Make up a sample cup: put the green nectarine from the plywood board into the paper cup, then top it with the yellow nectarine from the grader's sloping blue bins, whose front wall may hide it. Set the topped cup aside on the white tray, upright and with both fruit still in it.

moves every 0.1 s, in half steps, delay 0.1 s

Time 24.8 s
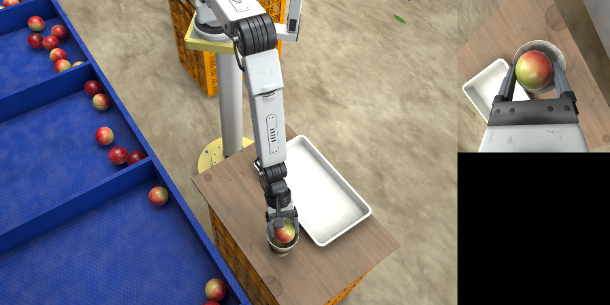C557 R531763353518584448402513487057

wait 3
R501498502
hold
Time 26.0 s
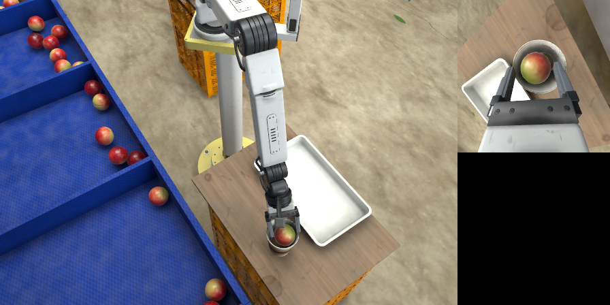C557 R531763353517584449402512487062

R498472501498500499500
R491458498498502499500
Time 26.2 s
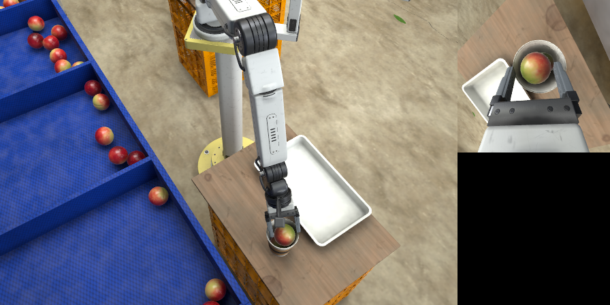C557 R531763353517584449402513487062

R481458497498504501500
R480470495498504501500
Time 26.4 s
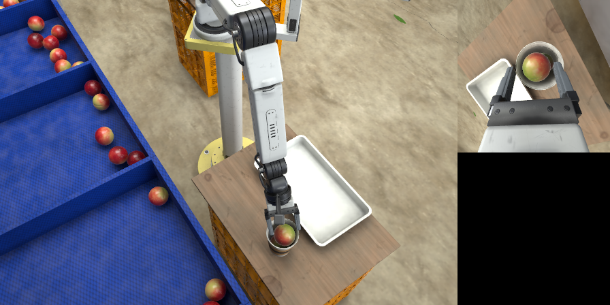C557 R530758353518583448402513488062

R489486499
hold
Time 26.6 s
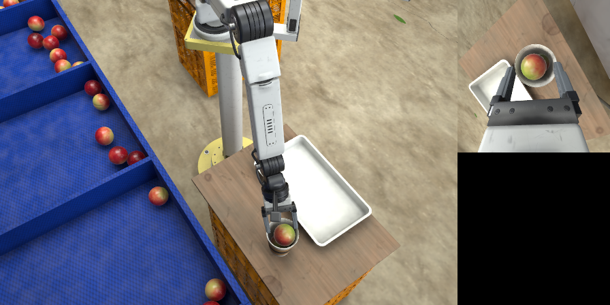C557 R528755352517583447401513489062

hold
hold
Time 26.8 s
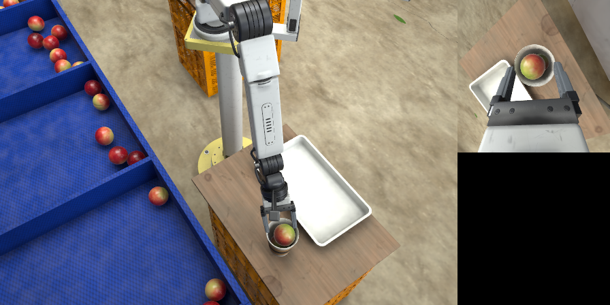C557 R527754353516583447401513489062

R487504497500502500460
R474508497502504501460
R466512497502506501460
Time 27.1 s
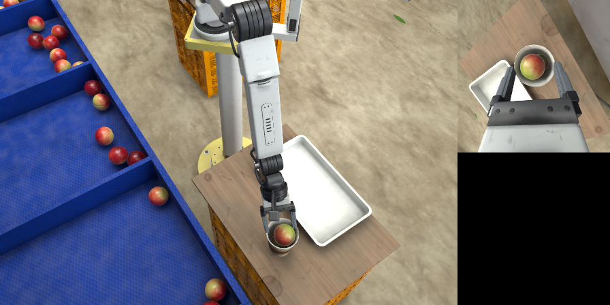C557 R527755352516583446401513490054

R468512496501506502480
R470518498
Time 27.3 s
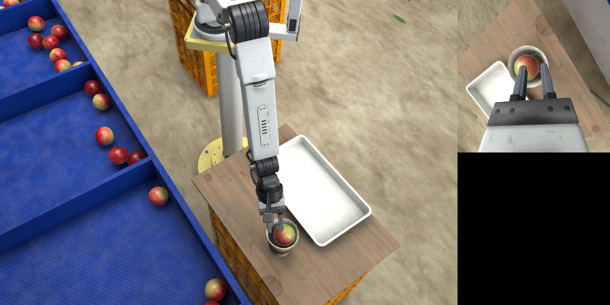C557 R523756352515584447401512492014

R477522498502504499500
R487526499
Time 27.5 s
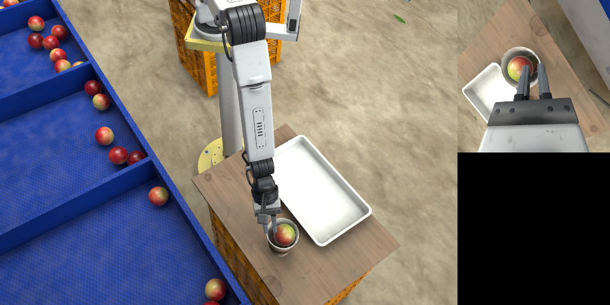C557 R520757352513584447401512493012

R498530499
R502532499
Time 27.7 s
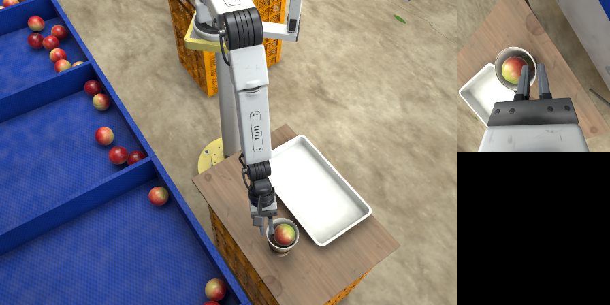C557 R518760352513584447401512495012

R504530501
R504528501
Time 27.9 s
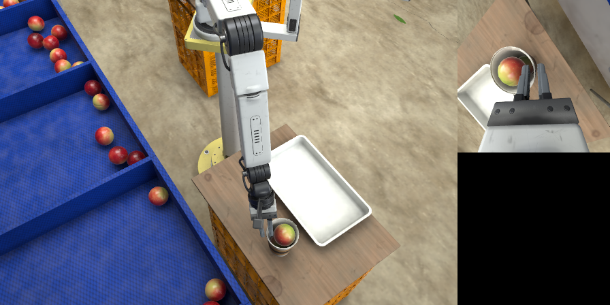C557 R519763352513584447401512495012

R504528501
R502516499
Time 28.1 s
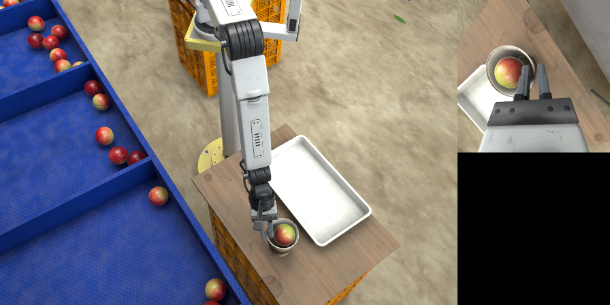C557 R519766352513584447401512495012

hold
R500500500
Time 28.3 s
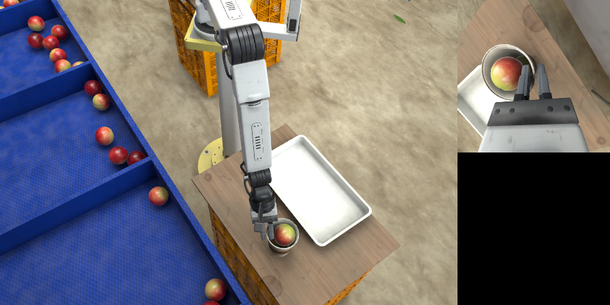C557 R519769352513584447401512495012

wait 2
R500500500500500500497
hold
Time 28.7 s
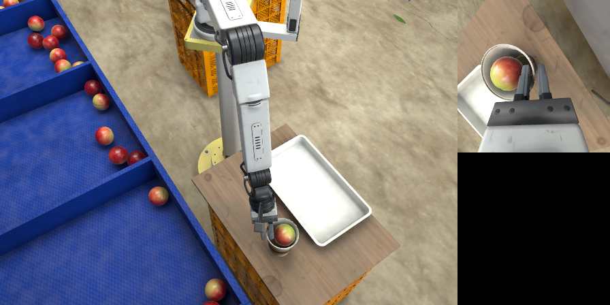C557 R519769352513584447401512495012

R500500500500500500497
hold
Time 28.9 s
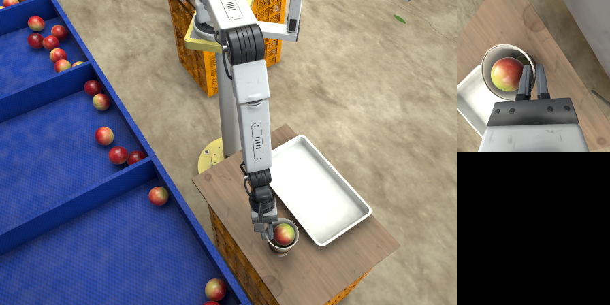C557 R519769352513584447401512495008

hold
hold
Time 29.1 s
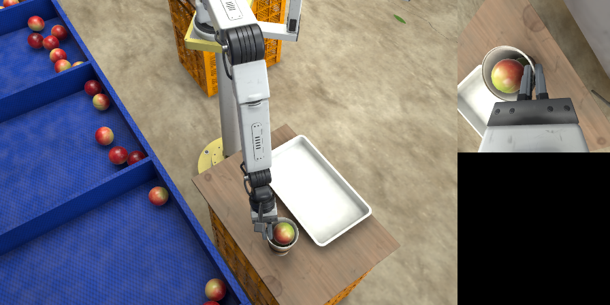C557 R519769352513584447401512495005

R500492500
R501476502500500500507
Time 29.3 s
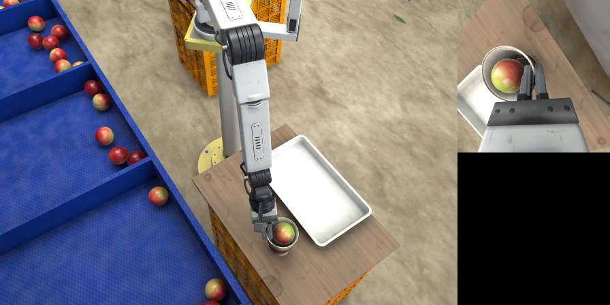C557 R519769352513584447401512495005

R505454503
R511436510500498500500
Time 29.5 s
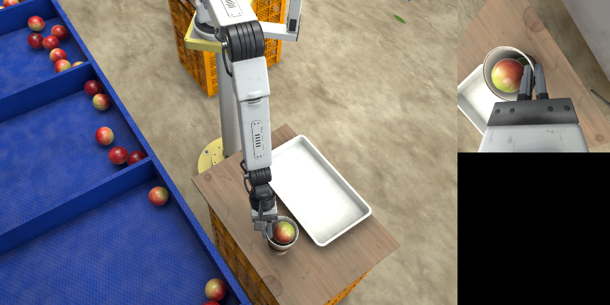C557 R519766352513584447401512495005

R525436524500494500500
R545452544500488500500
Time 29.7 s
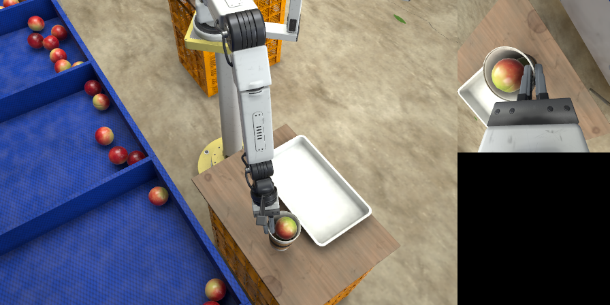C557 R521759353513584447401512494005

R560474560499484498500
R568488567499482498500
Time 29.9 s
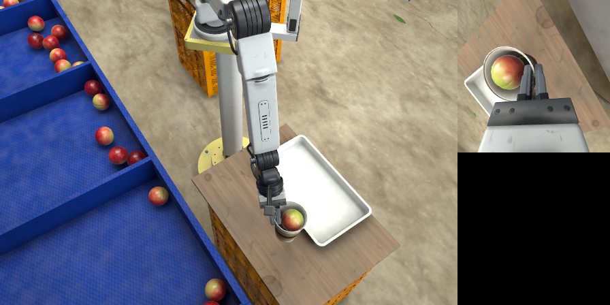C557 R526754359516584448401511489005

R568496569500480500500
R569500571500480500500
